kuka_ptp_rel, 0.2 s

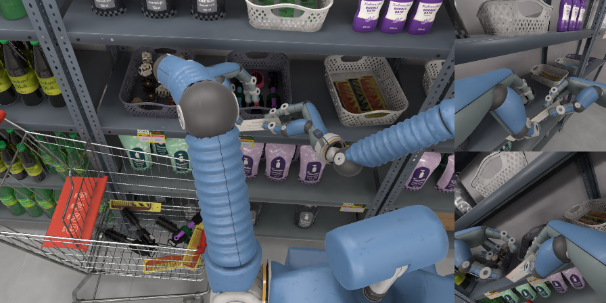R joints 143 0 48 123 21 49 33, 605 218 1126, 28 86 -44, 96 -28 5, 1, tips 26 59 198, 36 87 199, 7 86 200, -22 82 194. L joints 161 8 -23 102 -120 61 110, 625 307 1166, -13 -48 -87, -92 38 -8, 74, tips 26 -25 198, 42 -125 200, 11 -125 199, -18 -65 107. Torso joints 184. Camera -322 290 2133, 62 5 -78, 7 -100 0

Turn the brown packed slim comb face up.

R: PTP_REL {A1 -2.71, A2 -0.73, A3 -4.75, A4 0.18, A5 -16.84, A6 8.05, A7 -3.79}
R: GRIP(0.0)
L: GRIP(73.8)
